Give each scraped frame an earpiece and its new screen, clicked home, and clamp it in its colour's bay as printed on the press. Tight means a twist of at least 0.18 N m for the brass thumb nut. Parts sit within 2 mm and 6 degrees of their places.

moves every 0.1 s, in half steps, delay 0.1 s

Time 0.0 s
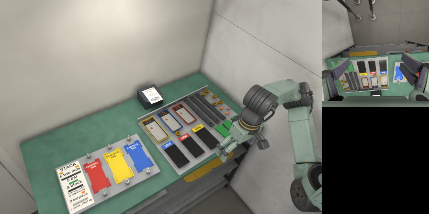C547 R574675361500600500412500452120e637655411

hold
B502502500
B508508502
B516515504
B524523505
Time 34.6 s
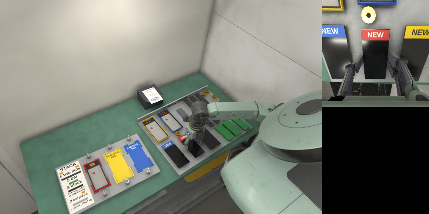C547 R550749417500600500582500558063e641690415

R477434491500502500500
R455432482
R429450472
R409472465498502500500
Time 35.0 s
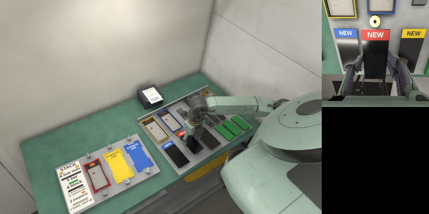C547 R546737415500600501582500557063e636684418

R400488461
R397490458
R398492461500502502500
R396492460
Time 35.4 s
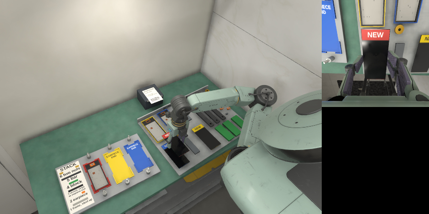C547 R526733407501600500583499556063e613675428

R398494461500502502500e381484520
R397496458500502500500
R399498459
R398500461500502502500
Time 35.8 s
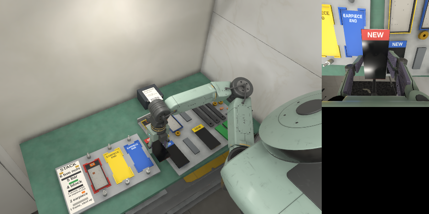C547 R504731399501600500584499555063e587671433

R398502461
R398504461502502502500
R396504460502504502500
R398506461e396510472
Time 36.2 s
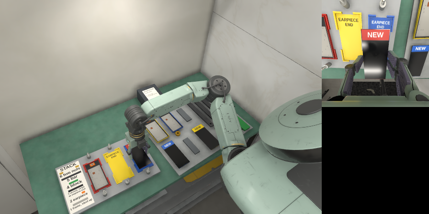C547 R482732390501600500584499554063e563668430

R400508463500502502500
R398510463
R398510463500502502500
R400512461
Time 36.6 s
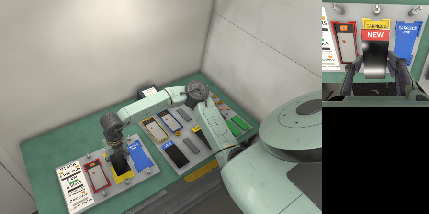C547 R461733382501600500585500552063e541670423

R409522465502502502500
R422534472
R450546485
R479546495
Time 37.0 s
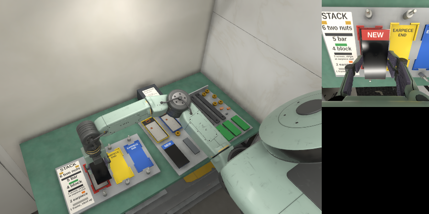C547 R442737374500600500586500551063e523675413

R497530503
R502512502
hold
hold
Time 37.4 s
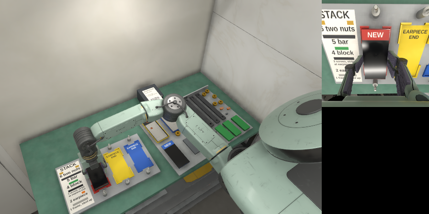C547 R439744373500600500586500551063e521678412

hold
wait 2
R500508500
R500518500
R500520500
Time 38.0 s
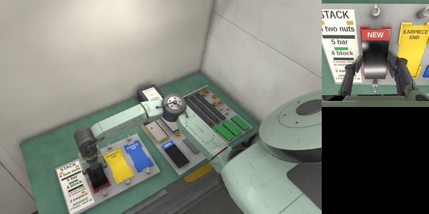C547 R439745373500600500586500551063e521678412

R500516500
hold
hold
hold
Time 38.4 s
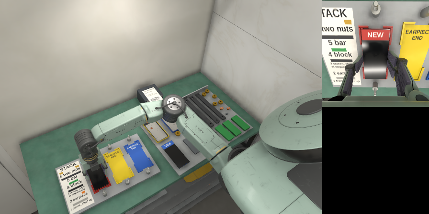C547 R439747373500600500586500551063e521680412

hold
hold
hold
R500502500500502500506
hold
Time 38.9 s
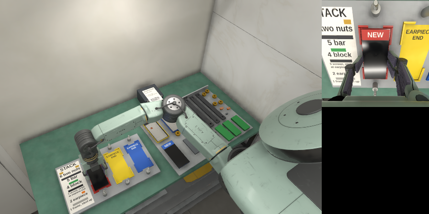C547 R439747373500600500586500551063e521680412

hold
hold
hold
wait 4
R500494500
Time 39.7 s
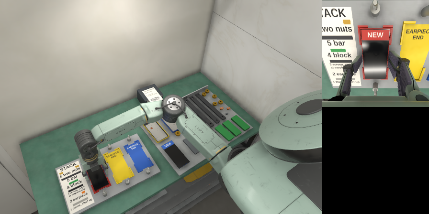C547 R439748373500600500586500550069e521680412

R500488500
R500488500
hold
hold
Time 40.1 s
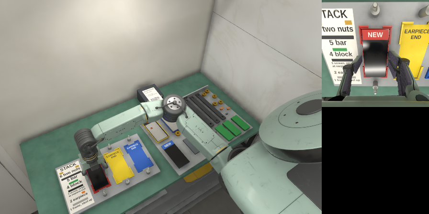C547 R439746373500600500586500550069e521679412

R500502500500500500470
hold
hold
hold
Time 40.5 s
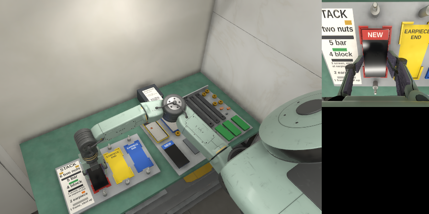C547 R439746373500600500586500550058e521679412

hold
hold
hold
R500504500
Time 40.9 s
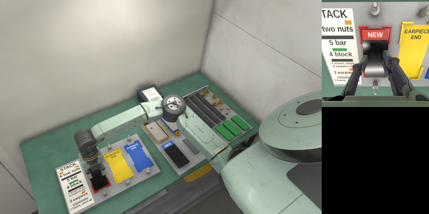C547 R439746373500600500586500550039e521679412

R500510500
R500514500
R500516500
R500522500
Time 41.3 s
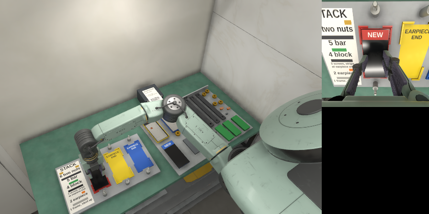C547 R439746373499600500586500550039e521679412

R500528500
hold
hold
R500500500
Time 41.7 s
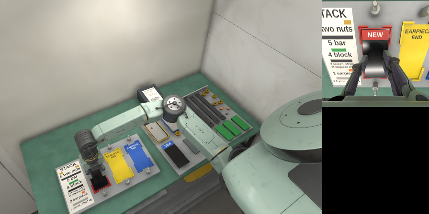C547 R439747373500600501586500550040e520680412

R502474502
R515440507
R535420516500498502503
R565440529
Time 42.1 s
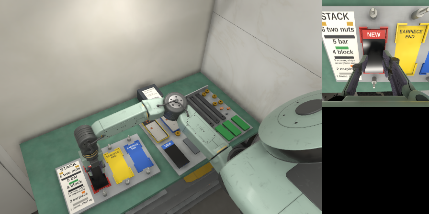C547 R441739374500600500586500550039e522677412

R589468543500500500504
R602488548498500498500e594488556
R604492548498498498500
R604496548
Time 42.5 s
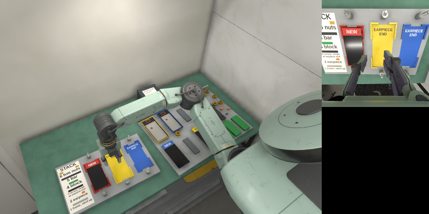C547 R460732383499600500586501551044e539670422

R606494549500498498503
R608494549
R606496549
R608496549
